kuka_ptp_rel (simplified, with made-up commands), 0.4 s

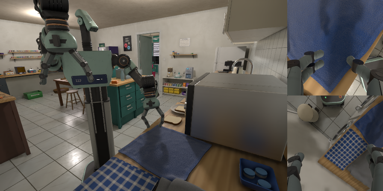R joints 105 -23 11 6 -115 -65, 623 13 1274, 0 0 -100, 0 100 0, 126, tips 0 -75 146, 12 74 147, -12 74 147. L joints 8 37 123 35 -105 89, 479 355 979, 33 4 -94, -31 -94 -15, 47, tips 0 33 146, 12 -31 147, -12 -31 146. Torso joints 749. Camera 1132 167 1347, -94 19 -29, 21 98 -3

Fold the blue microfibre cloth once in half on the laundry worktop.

L: PTP_REL {A1 3.34, A2 -10.37, A3 -2.08, A4 -7.90, A5 -0.11, A6 9.13}
L: GRIP(46.4)
